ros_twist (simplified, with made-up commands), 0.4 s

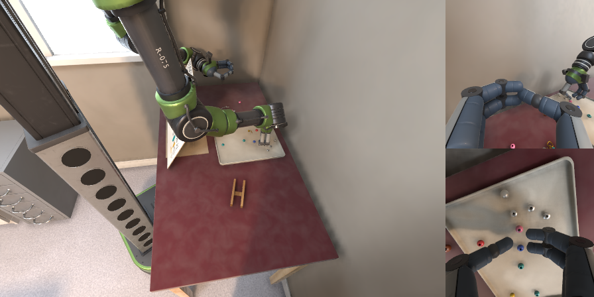R 522 -219 28, 3 3 -100, -66 -75 -4, 18, tips 0 -18 130, 12 17 130, -12 17 131. L 588 80 210, 60 -80 5, -78 -60 -19, 0, tips 0 5 129, 12 -4 130, -12 -4 130. Base. Camera -34 -595 732, 41 49 -77, 78 -62 2

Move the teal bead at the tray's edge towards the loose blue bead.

right_twist: {linear: {x: -0.113, y: 0.076, z: 0.030}, angular: {x: -0.06, y: 0.01, z: 0.85}}
right_gripper: {position: 0.018}
right_thumb: {thumb_x: 0.000, thumb_y: 0.000, thumb_z: 0.000}
right_index: {index_x: 0.000, index_y: 0.000, index_z: 0.000}
right_middle: {middle_x: 0.000, middle_y: 0.000, middle_z: 0.000}
left_twist: {linear: {x: 0.000, y: 0.000, z: 0.000}, angular: {x: 0.00, y: 0.00, z: 0.00}}
left_gripper: {position: 0.000}
left_thumb: {thumb_x: 0.000, thumb_y: 0.000, thumb_z: 0.000}
left_index: {index_x: 0.000, index_y: 0.000, index_z: 0.000}
left_middle: {middle_x: 0.000, middle_y: 0.000, middle_z: 0.000}
cmd_vel: {linear: {x: 0.000, y: 0.000}, angular: {z: 0.000}}
